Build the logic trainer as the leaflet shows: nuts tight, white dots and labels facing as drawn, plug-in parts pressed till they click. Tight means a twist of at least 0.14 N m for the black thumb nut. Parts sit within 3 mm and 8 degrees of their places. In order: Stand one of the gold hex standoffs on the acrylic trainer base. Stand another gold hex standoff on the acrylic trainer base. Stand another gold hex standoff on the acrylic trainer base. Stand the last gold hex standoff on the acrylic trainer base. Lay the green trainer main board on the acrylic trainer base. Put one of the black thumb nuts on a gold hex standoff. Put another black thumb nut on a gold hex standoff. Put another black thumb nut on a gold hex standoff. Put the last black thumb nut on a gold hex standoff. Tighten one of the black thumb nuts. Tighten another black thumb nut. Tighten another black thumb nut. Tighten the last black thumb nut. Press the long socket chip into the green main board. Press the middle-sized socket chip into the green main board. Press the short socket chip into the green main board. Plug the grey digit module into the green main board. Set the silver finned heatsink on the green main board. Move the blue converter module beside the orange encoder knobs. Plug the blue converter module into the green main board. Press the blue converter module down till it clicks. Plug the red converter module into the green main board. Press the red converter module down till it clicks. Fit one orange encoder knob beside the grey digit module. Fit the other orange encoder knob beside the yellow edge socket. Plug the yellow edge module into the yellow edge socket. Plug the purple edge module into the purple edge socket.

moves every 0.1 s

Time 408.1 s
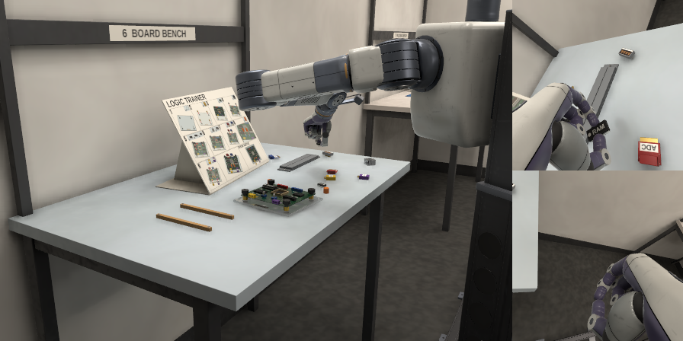C515 R658564665500600500460500592000t517539605i520553607m506545564r490543557l478542551e746527613 L551583634499600504520504402004t518467606i518441608m507455563r490457556l478459551e497527548

Rt502509495i502491495 L467500454500517500500e479482432
Rt502513492i502488492m500500501r499500500l501500500 L467500454500517499500e485479431
Rt502509495i503492495m500500497r499501497l500501498 L467500454500517499500
Rt501504498i502496498 L466500454499517500500
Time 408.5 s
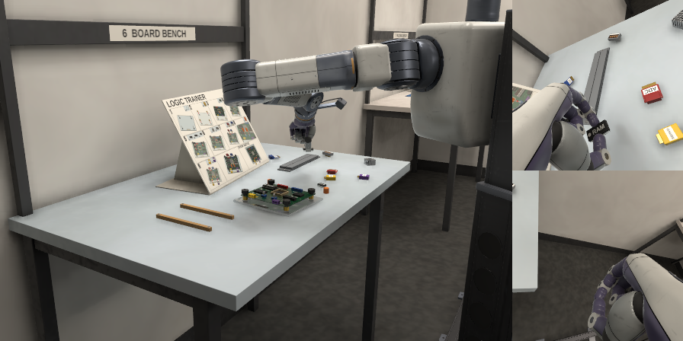C515 R658564665500600500460500592000t517541604i519551606m506544565r490542558l479541553e746527613 L537583615500600504496504400004t518467606i518441608m507455563r490457556l478459551e491520520

Rt500499501i500501501l500501498 L466500454500517500500
Rt500498501i500502501m500501499l500501499 L466500454500517500500
Rt500498501i499502501m500500501r500500501l500500501 L466500454500517500500
Rt500499500i500500499m500500503r500499503l501499502 L466500454499517500500
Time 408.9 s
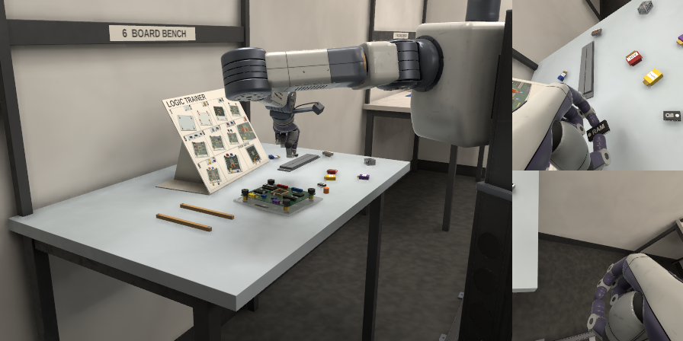C515 R658564664500600500460500592000t517539605i520553607m506545563r490543556l478542551e746527613 L524583595501600504473504404004t518467606i518441608m507455563r490457556l478459551e494513494

Rt501507497i501494496m500499504l501499503 L467501454499516500500
Rt502513493i502488493m500500502l501499501 L467502454499516500500
Rt502513493i502489493m500500498r500501498l500500499 L467503455500516499500
Rt501507496i501494497l500501498 L469509457500515499500
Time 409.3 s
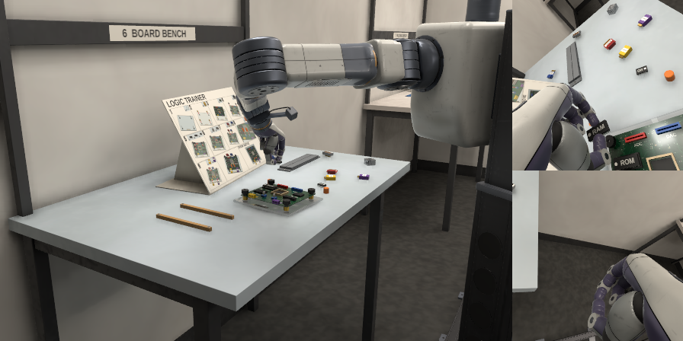C515 R659564664500600500460500592000t517541605i520551606m506544566r490542559l478541553e746527613 L510584576502600503453503412004t518467606i518441608m507455563r490457556l478459551e501509478

Rt501502498i501498499m500500497l500501498 L472519462500514500500
Rt500499500i500502501m500500497r500501498l500501498 L478526470500512500500
Rt500498500m500501500r500500499l501500500 L487529483499508500500
Rm500500502r500499502l501499502 L495525493499505500500
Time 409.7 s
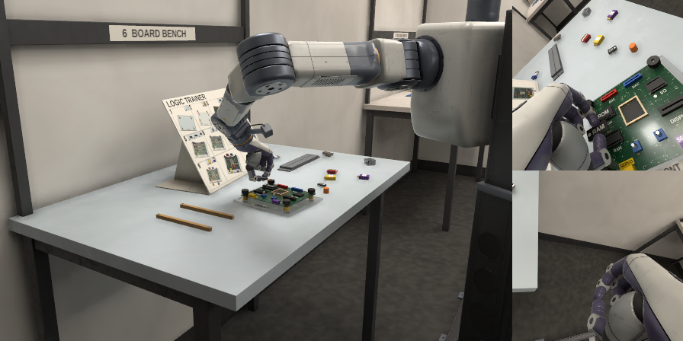C515 R658564664500600500460500592000t517539605i520553607m506545562r490543556l478542551e746527613 L501593564503600503439504421004t518467606i518441608m507455563r490457556l478459551e502508476

Rt501503498i501497498m500499504r500498503l501499503 L500515499
Rt502510495i502491495m500499503
Rt502514492i502488492m500500501r500501500l501500500
Rt501510495i502491495m500500497r500501497l500501498
